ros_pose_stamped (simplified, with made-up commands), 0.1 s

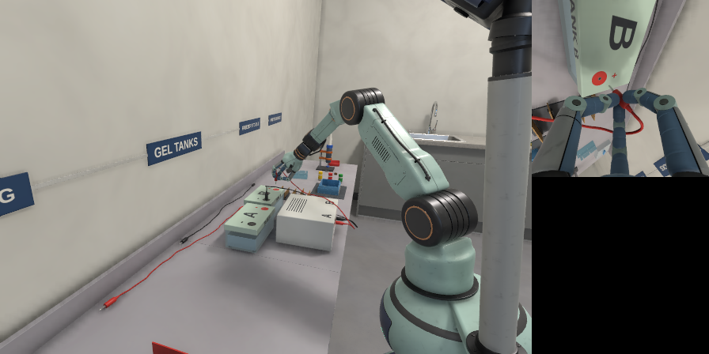R 498 -518 159, 64 -18 -74, 68 -31 66, 8, tips 0 -10 142, 13 5 144, -12 4 144. Base. Camera 163 737 542, 28 -91 -29, -95 -31 3
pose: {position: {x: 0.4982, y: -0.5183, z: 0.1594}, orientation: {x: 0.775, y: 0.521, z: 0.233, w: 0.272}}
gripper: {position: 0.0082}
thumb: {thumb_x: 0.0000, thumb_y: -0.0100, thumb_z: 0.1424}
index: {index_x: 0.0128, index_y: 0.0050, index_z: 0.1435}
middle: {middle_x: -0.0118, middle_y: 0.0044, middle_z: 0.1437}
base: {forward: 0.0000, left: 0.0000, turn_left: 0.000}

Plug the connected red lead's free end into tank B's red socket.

pose: {position: {x: 0.4979, y: -0.5176, z: 0.1543}, orientation: {x: 0.775, y: 0.521, z: 0.230, w: 0.274}}
gripper: {position: 0.0000}
thumb: {thumb_x: 0.0000, thumb_y: -0.0088, thumb_z: 0.1418}
index: {index_x: 0.0045, index_y: 0.0027, index_z: 0.1396}
middle: {middle_x: -0.0021, middle_y: 0.0040, middle_z: 0.1396}
base: {forward: 0.0001, left: 0.0000, turn_left: 0.000}
